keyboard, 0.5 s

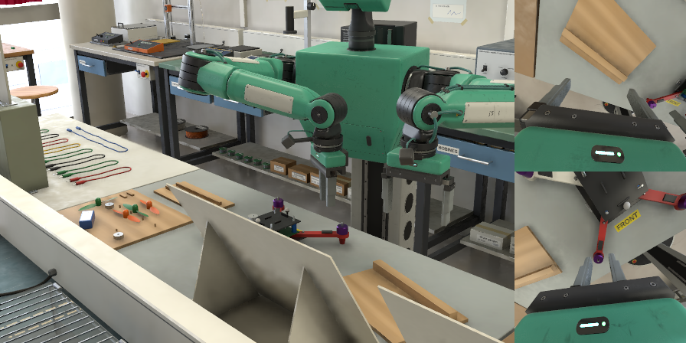R 143 564 1396, 0 100 -1, -24 1 97, 32. L 294 509 1171, 0 100 0, -79 0 61, 110. Base. Camera 680, -1 33 94, 100 4 0

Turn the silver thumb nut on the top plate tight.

R> a77 r2 w8 q42
